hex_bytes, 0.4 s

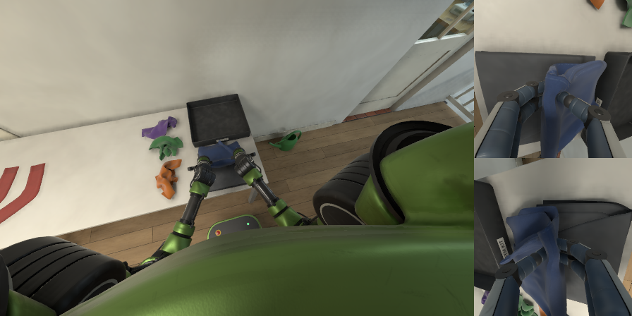R 5 842 402, -7 95 30, 23 30 -92, 4, tips 0 -11 144, 12 10 146, -12 10 146. L -174 842 356, -8 95 30, -23 -31 92, 3, tips 0 10 143, 12 -11 145, -12 -10 145. Base. Camera 955, 0 90 44, 100 0 0

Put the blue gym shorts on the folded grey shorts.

8009578698BB7FC7ECFFF8008008008008008008008008007FA6A986A75D8157F9FFF800800800800800800800800800800800800
